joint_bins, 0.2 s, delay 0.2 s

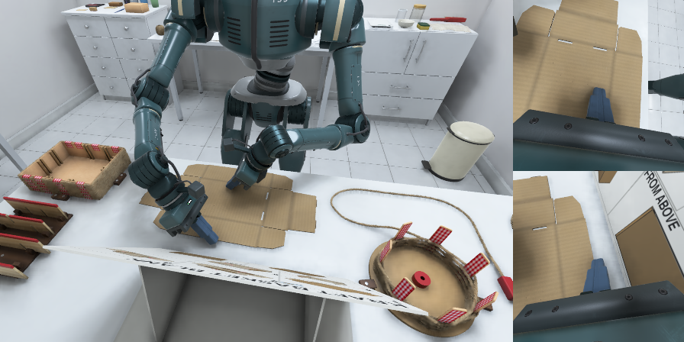R joints 54 10 -53 54 -106 65 -68, 594 3 18, 12 59 -80, 99 0 16, 0. L joints 27 17 -41 99 -123 82 -45, 417 -6 18, 0 -58 -81, -100 1 0, 0. Torso joints 376. Base. Camera 883 182 527, -71 -17 -68, -23 97 0

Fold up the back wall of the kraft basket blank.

130 131 128 137 130 136 137 0 128 128 128 128 128 128 128 0 128 128 128 128
